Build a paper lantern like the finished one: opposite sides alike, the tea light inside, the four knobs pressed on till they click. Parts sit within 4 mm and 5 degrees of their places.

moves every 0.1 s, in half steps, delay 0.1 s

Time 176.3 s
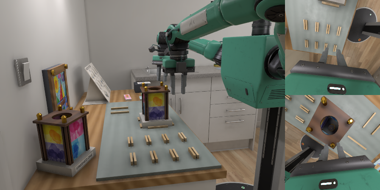C514 R520550521490599486421501561029e550490619 L528549444500600500599500512029e568477361

R502490501520500485500
R503492499514500489500
R504496500510500493500
R504498502
hold
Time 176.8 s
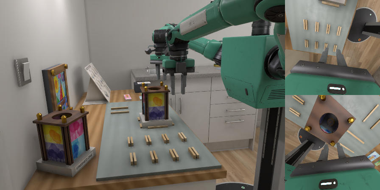C514 R520549521501600500421501561029e544486611 L528549444500600500599500512029e568477361

hold
R502498501500500500471
hold
hold
hold
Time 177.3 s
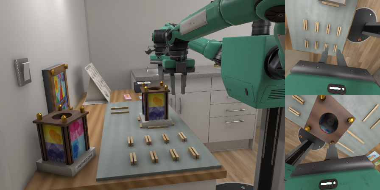C514 R520549521501600500421501561000e544485611 L528549444500600501599500512029e568477361

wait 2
R503510499499500502500
R503522499
R502532501
R502536501e493510497
R504544502
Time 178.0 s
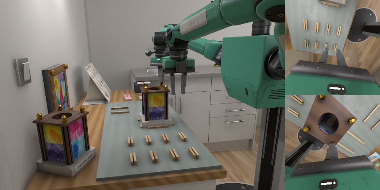C514 R520552521500600499421500561000e543487611 L528549444500600501599500512029e568477361

R503552503
R500554504
R500550504
R502530505
R502506505
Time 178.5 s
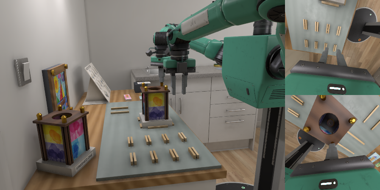C514 R520552521498600499421499561000e543486610 L529549443500600501599500512029e568478361

R502490501
R505476489
R512472457e483472464
R516482426e466466434
R516494406e455472414
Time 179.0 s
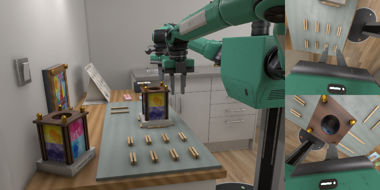C514 R520549519500600500421500561000e542484607 L528549444500600500599500512029e568478361

R514502405e456480412
R510506428
R508510458
R506516483
R504520495
